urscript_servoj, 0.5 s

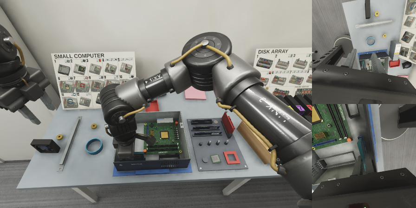R joints 95 -15 -111 94 -67 3 110, 397 81 85, 0 0 -100, -100 1 0, 8. L joints 137 43 -126 126 -70 26 -125, 430 310 306, 1 0 -100, 93 -37 0, 44. Torso joints 779. Base. Head -3 47. Camera 130 -4 649, 68 -4 -73, -5 -100 0
servoj([1.6605, -0.2607, -1.9434, 1.6480, -1.1703, 0.0559, 1.9142]) # right
rq_move(236) # right
servoj([2.3921, 0.7468, -2.1943, 2.1907, -1.2231, 0.4506, -2.1802]) # left
rq_move(152) # left
set_torso([0.779])
set_base([0.000, 0.000, 0.0000])
set_head([-0.0514, 0.8195])

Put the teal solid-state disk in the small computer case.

servoj([1.6476, -0.2630, -1.9531, 1.6361, -1.1645, 0.0477, 1.9053]) # right
rq_move(254) # right
set_base([0.000, 0.000, -0.0003])
set_head([-0.0485, 0.8210])
